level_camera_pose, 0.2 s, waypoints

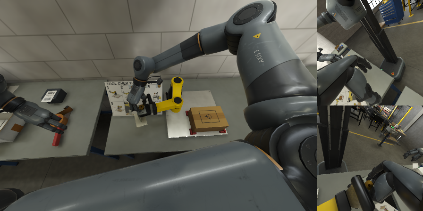R -95 495 302, 12 99 4, -64 11 -76, 25, tips 16 24 124, 25 67 126, 6 65 124, -14 43 57. L -488 472 177, 2 100 -1, -95 2 31, 77, tips 17 0 124, 28 -93 125, 6 -93 125, -13 -41 66. Base. Head -13 58. Camera 826, 0 85 53, 100 0 0
R476624325512599504436511424025t500500500i500500500m500500500r500500500 L378618294502600499405502531077t500500500i500500500m500500500r500500500 B500500500 E500500

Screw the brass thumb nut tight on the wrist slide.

R476624326512599504470508405031t500495500i500502499m500504500 L378618294501600498405502532077i500499500r500500499 E502499
